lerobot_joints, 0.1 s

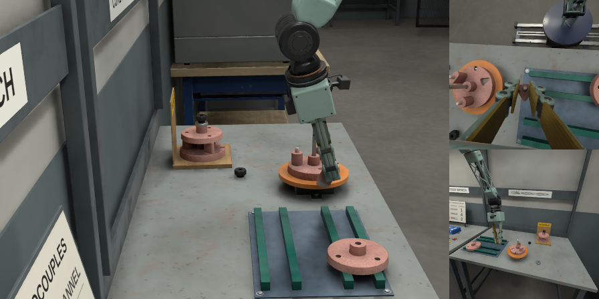R joints 15 50 101 -20 43 4, 701 -269 121, -27 -17 -95, 2 98 -18, 23. Torso joints 280. Base. Camera 943 1118 683, 0 -94 -35, -100 0 -2
{"j1.pos": 15.5, "j2.pos": 50.3, "j3.pos": 101.5, "j4.pos": -20.5, "j5.pos": 42.8, "j6.pos": 4.2, "grip.pos": 13, "t1.pos": 280.4, "forward.pos": 0.0, "left.pos": 0.0, "turn_left.pos": 0.0}

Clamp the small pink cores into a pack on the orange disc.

{"j1.pos": 14.1, "j2.pos": 50.3, "j3.pos": 102.6, "j4.pos": -28.2, "j5.pos": 42.5, "j6.pos": 3.4, "grip.pos": 8, "t1.pos": 280.4, "forward.pos": 0.0, "left.pos": 0.0, "turn_left.pos": 0.0}
